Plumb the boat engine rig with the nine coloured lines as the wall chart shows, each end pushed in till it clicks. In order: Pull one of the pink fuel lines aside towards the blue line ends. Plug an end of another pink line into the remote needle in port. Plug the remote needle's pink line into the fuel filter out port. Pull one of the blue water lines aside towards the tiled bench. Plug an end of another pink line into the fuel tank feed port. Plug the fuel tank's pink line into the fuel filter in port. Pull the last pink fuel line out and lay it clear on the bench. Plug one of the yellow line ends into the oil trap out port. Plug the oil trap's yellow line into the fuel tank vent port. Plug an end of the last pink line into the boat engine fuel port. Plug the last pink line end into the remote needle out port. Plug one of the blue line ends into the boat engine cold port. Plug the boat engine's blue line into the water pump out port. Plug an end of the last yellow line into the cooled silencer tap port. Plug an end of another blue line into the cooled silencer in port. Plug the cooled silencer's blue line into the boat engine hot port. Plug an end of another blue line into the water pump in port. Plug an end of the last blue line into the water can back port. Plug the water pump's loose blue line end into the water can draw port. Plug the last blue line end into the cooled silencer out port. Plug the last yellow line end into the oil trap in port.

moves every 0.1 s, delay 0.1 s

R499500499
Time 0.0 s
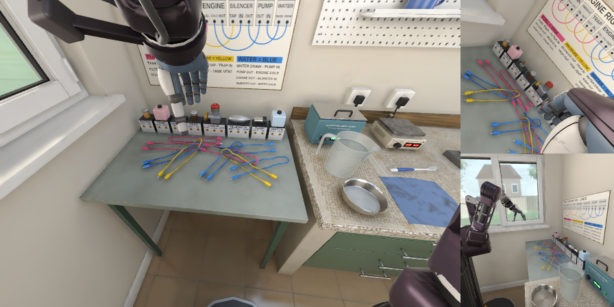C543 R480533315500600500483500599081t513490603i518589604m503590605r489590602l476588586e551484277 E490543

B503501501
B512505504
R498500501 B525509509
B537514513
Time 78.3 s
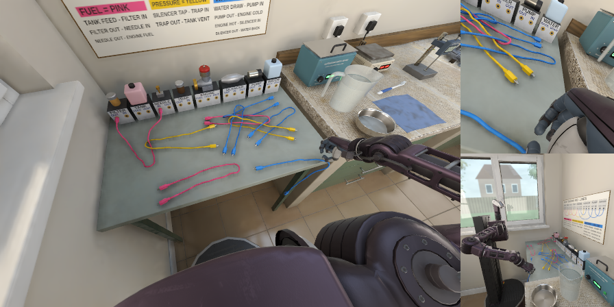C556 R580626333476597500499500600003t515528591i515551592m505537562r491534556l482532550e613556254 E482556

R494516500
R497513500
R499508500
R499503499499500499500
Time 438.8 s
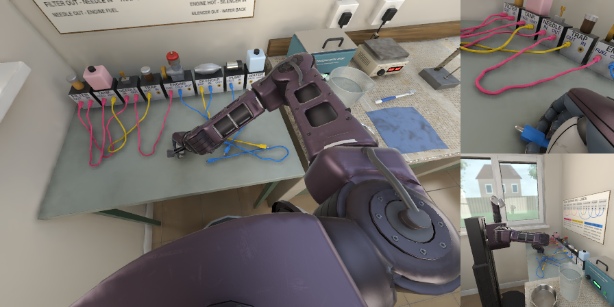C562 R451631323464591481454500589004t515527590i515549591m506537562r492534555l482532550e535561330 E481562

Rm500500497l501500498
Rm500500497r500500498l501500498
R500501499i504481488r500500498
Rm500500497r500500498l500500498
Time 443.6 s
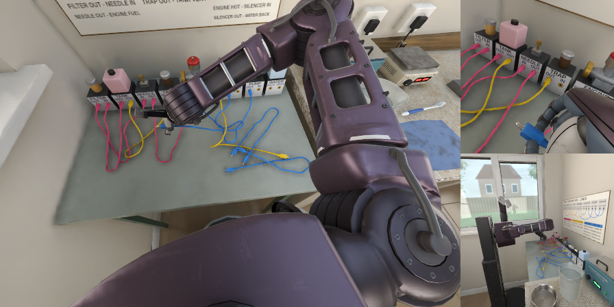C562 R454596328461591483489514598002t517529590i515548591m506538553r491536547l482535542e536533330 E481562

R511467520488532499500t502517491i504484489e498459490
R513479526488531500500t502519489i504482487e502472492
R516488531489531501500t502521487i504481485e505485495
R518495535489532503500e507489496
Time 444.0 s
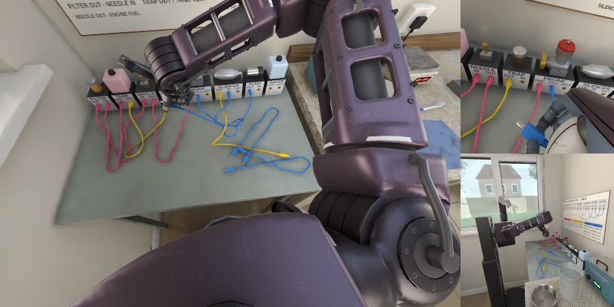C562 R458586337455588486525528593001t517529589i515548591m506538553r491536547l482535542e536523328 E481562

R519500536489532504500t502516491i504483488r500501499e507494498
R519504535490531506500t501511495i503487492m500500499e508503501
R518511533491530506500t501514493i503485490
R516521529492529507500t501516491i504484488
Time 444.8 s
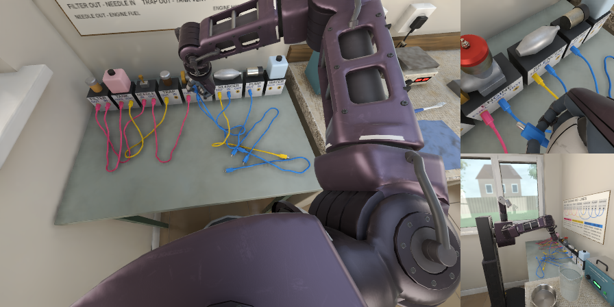C562 R471600362438578508574555539001t516529589i515548591m506538553r491536546l482535542e541532330 E481562

R507534511498515505500t500509496i502489494m500500499l500501500
R507533511498515505500t501508496i502490494
R507533511498515505500t501509496
R506533511499515506500
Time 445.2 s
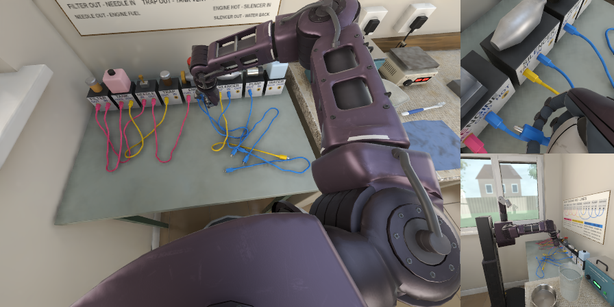C562 R474614367435574520576561521002t516528590i519548591m506538552r491536546l481536542e540541331 E481562

R505531510499514505500
R504520506499510503500t502511495i499489492m500500501l500499501
R501508501500504501500t502510496i499490493
Ri500490494
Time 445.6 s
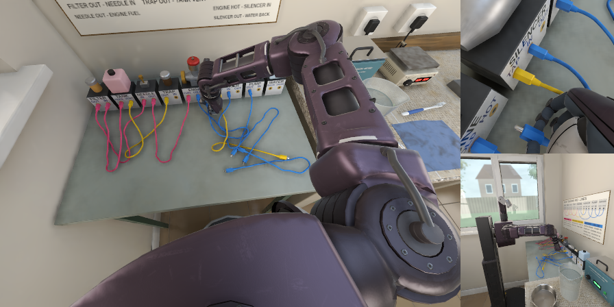C562 R475623371435571528575565509002t516528590i516548591m506538552r491536546l481535542e540547331 E481562

Ri502491495
hold
R499499503501501500500
R498500510504503501500
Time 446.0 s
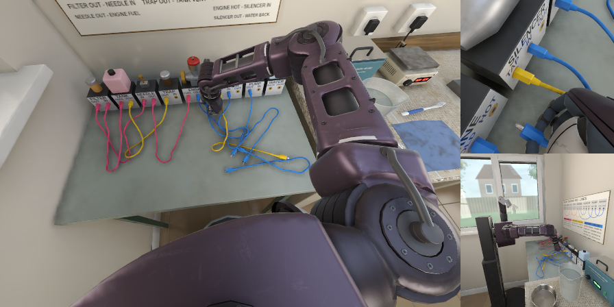C562 R475623371435571528575565510002t516528590i516548591m506538553r491536546l481535543e540547331 E481562

R497501514505504501500
R497501514
R498500511
R499499505501501500500
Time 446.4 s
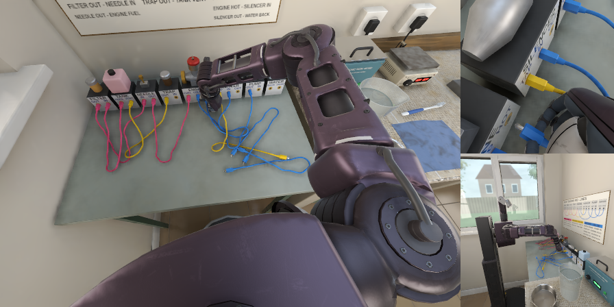C562 R474623376435569533575566510002t516528590i516548591m506538553r491536546l481535543e538549331 E481562

hold
hold
hold
R500500500
hold
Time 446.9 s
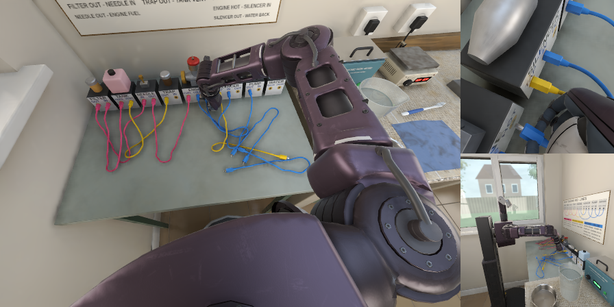C562 R474623377436568534575566510002t516528590i516548591m506538553r491536546l481535543e537549331 E481562

R500500501t499511495i501490495
R500499502
R500498503
R501497504499500500500
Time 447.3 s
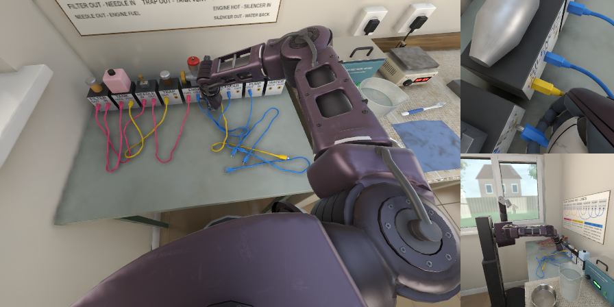C562 R475623378436568535575566510002t515528590i515548592m506538553r491536546l481535543e537549331 E481562

hold
Rt502513493i503487492
Rt503515492i503485491
Rt503517491i504483489
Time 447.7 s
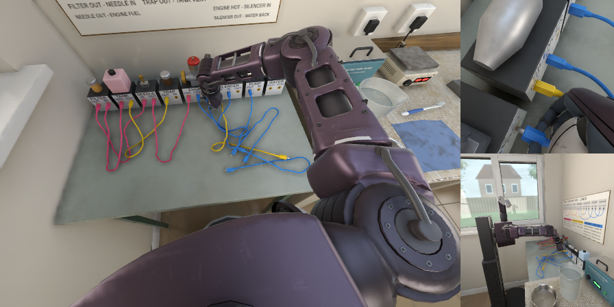C562 R475623379436569534575566509002t514529590i515549592m506538553r491536546l481535543e537549332 E481562

Rt503519489i504481487
R500498503500500500500t504521486i505479484
R501498504499501500500
R501497506499502500500
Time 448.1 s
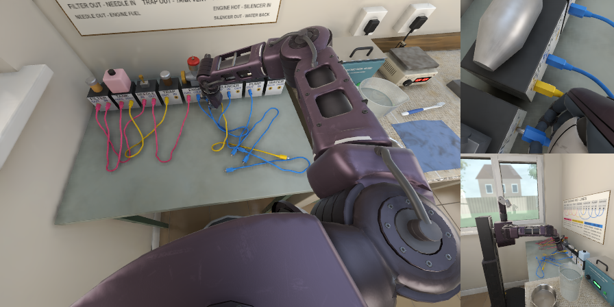C562 R475623379436569534575566508001t513530589i515548592m506538553r491536546l481535543e537550332 E481562

R500497508499502500500t505521487
R499497510499502500500
R499497510
R499497508502501500500
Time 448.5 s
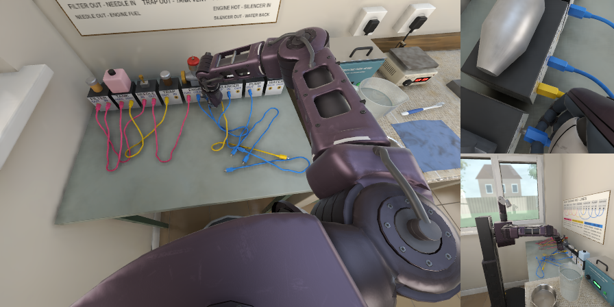C562 R475623381437570534575566504000t512531589i515549592m506538553r491536546l481535543e535550332 E481562

R499497506506503500500
R499498505507504501500
hold
hold
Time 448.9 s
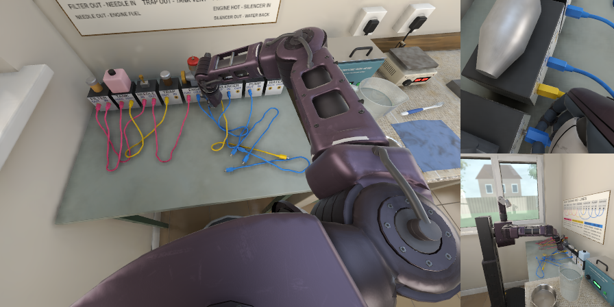C562 R475623382438568541575566505000t511531589i515549592m506538553r491536546l481535543e535550332 E481562

hold
R500498502t507518489i505480486m500500501r500500501
R500499500500500500500t505509495i502489493m500499504r500500503l501500502
R499499499t504497500i500502498m500500505r500497506l501499504
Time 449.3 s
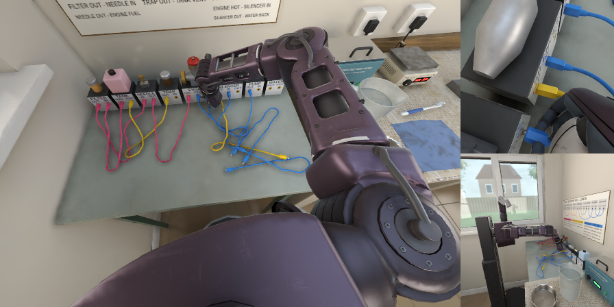C562 R475623381438567541575566505001t512530589i515549592m506538554r491536548l481535543e535550332 E481562

Rt503493502i499506500m500499507r500498507l501498506
R500499496499499500500t502493502i499506500m500499506l500498505
R502499492499498500500t501495501i499505500r500500503l500499505
R503499489498498500500t500499500
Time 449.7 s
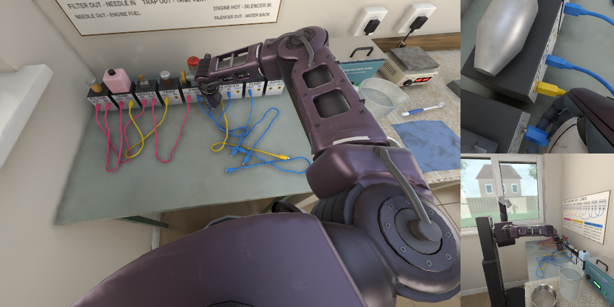C562 R475623380438568539575566505010t514523591i514555591m506536562r491534555l482532550e536549331 E481562

R502499489498498500500i500503500l500500501
R501499492l500500499
R500499495i500501500
hold
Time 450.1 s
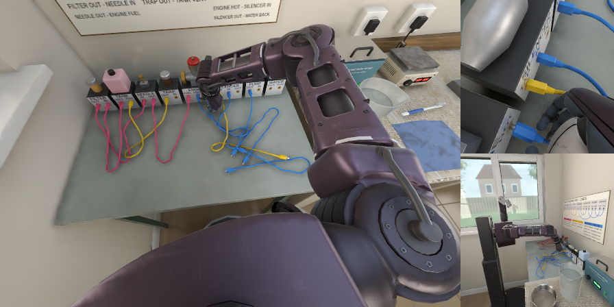C562 R475623377437569537575566505011t514523591i515557591m506536562r491534555l482532551e538549331 E481562

hold
R500499499500500500500i500499500
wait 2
Rt500504500i500496501
hold
Ri500495500
